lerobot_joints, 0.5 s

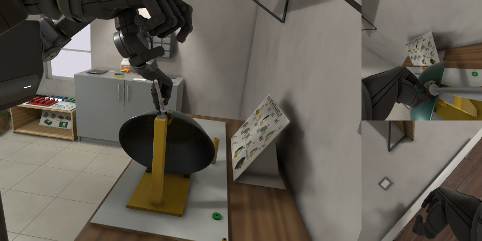R joints 73 59 -42 114 40 -69 45, 601 -283 508, 64 0 -77, 77 0 64, 10, tips 14 23 90, 14 56 92, 5 36 62, -9 34 55, -18 33 50. L joints 133 11 -133 105 98 -77 130, 508 100 318, 0 0 -100, -60 -80 0, 1, tips 12 -30 105, 13 -48 106, 5 -37 59, -8 -34 53, -18 -33 47. Torso joints 786. Base. Camera 661 -631 538, -12 94 -33, 99 15 8
{"right_j1.pos": 73.1, "right_j2.pos": 59.5, "right_j3.pos": -41.6, "right_j4.pos": 113.6, "right_j5.pos": 40.0, "right_j6.pos": -68.7, "right_j7.pos": 44.6, "right_grip.pos": 13, "right_thumb_x.pos": 14.2, "right_thumb_y.pos": 23.4, "right_thumb_z.pos": 90.2, "right_index_x.pos": 14.3, "right_index_y.pos": 56.1, "right_index_z.pos": 92.1, "right_middle_x.pos": 5.2, "right_middle_y.pos": 36.2, "right_middle_z.pos": 61.8, "right_ring_x.pos": -8.6, "right_ring_y.pos": 34.0, "right_ring_z.pos": 55.4, "right_little_x.pos": -17.7, "right_little_y.pos": 32.5, "right_little_z.pos": 50.0, "left_j1.pos": 133.4, "left_j2.pos": 11.2, "left_j3.pos": -132.9, "left_j4.pos": 104.9, "left_j5.pos": 97.9, "left_j6.pos": -77.1, "left_j7.pos": 130.4, "left_grip.pos": 1, "left_thumb_x.pos": 12.3, "left_thumb_y.pos": -29.5, "left_thumb_z.pos": 104.6, "left_index_x.pos": 13.3, "left_index_y.pos": -48.3, "left_index_z.pos": 105.7, "left_middle_x.pos": 4.9, "left_middle_y.pos": -37.2, "left_middle_z.pos": 58.9, "left_ring_x.pos": -8.2, "left_ring_y.pos": -33.9, "left_ring_z.pos": 52.8, "left_little_x.pos": -17.6, "left_little_y.pos": -33.0, "left_little_z.pos": 47.3, "t1.pos": 786.5, "forward.pos": 0.0, "left.pos": 0.0, "turn_left.pos": 0.0}

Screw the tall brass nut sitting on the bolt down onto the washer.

{"right_j1.pos": 73.1, "right_j2.pos": 59.3, "right_j3.pos": -41.6, "right_j4.pos": 113.4, "right_j5.pos": 40.0, "right_j6.pos": -68.7, "right_j7.pos": 44.6, "right_grip.pos": 12, "right_thumb_x.pos": 14.3, "right_thumb_y.pos": 23.5, "right_thumb_z.pos": 90.2, "right_index_x.pos": 14.2, "right_index_y.pos": 56.0, "right_index_z.pos": 92.1, "right_middle_x.pos": 5.2, "right_middle_y.pos": 36.1, "right_middle_z.pos": 61.2, "right_ring_x.pos": -8.7, "right_ring_y.pos": 34.1, "right_ring_z.pos": 54.9, "right_little_x.pos": -18.1, "right_little_y.pos": 32.7, "right_little_z.pos": 49.3, "left_j1.pos": 133.1, "left_j2.pos": 26.4, "left_j3.pos": -130.7, "left_j4.pos": 117.4, "left_j5.pos": 76.8, "left_j6.pos": -61.0, "left_j7.pos": 102.8, "left_grip.pos": 0, "left_thumb_x.pos": 12.6, "left_thumb_y.pos": -35.1, "left_thumb_z.pos": 103.6, "left_index_x.pos": 13.7, "left_index_y.pos": -43.9, "left_index_z.pos": 104.5, "left_middle_x.pos": 4.9, "left_middle_y.pos": -37.1, "left_middle_z.pos": 57.6, "left_ring_x.pos": -8.3, "left_ring_y.pos": -34.0, "left_ring_z.pos": 51.9, "left_little_x.pos": -17.2, "left_little_y.pos": -33.8, "left_little_z.pos": 46.4, "t1.pos": 786.5, "forward.pos": 0.0, "left.pos": 0.0, "turn_left.pos": 0.0}
